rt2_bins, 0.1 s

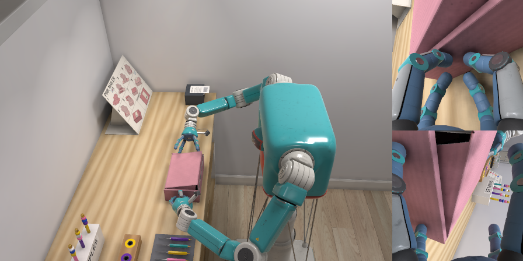R 452 -146 943, 4 92 -38, 72 23 65, 126, tips 0 -74 123, 73 0 123, 0 73 123, -73 0 123. L 471 100 898, 24 -88 -42, -97 -22 -9, 24, tips 0 18 123, 17 0 122, 0 -19 123, -19 0 123. Base. Camera 268 1186 2196, 8 -76 -64, -100 -6 -5

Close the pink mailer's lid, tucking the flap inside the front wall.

0 128 128 129 128 130 128 0 128 128 128 128 128 128 128 128 128 128 128 128 128 128 129 128 130 128 206 128 128 128 128 128 128 128 128 128 128 128 128 128 128 128
